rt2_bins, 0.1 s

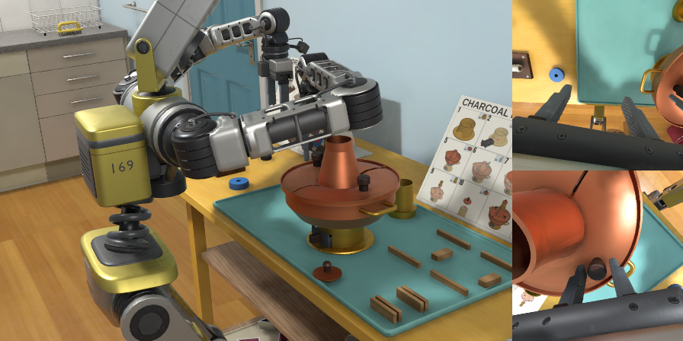R 398 -23 189, 0 0 -100, -84 55 0, 36. L 400 176 269, 0 0 -100, -9 -100 0, 79. Base. Camera -314 -1312 712, 37 86 -35, 91 -42 -6

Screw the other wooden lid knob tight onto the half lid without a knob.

0 128 128 128 128 128 128 171 128 128 128 128 128 128 73 128 128 128
